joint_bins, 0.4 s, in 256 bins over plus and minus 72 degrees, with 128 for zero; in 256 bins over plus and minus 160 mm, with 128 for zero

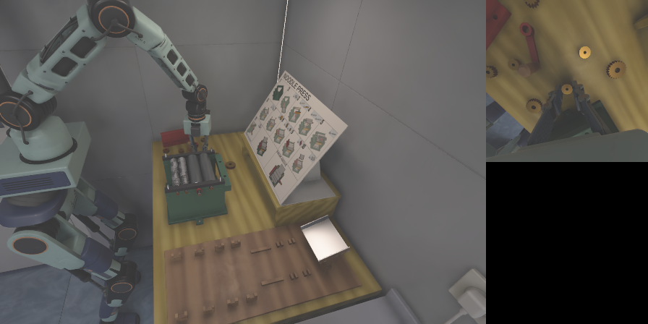R joints 12 45 28 108 -36 35 -32, 494 88 48, 1 0 -100, 95 -32 1, 23. Torso joints 388. Base. Camera 403 -780 700, 24 75 -62, 96 -28 4

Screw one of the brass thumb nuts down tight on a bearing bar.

141 117 140 128 134 141 113 21 127 128 128 128
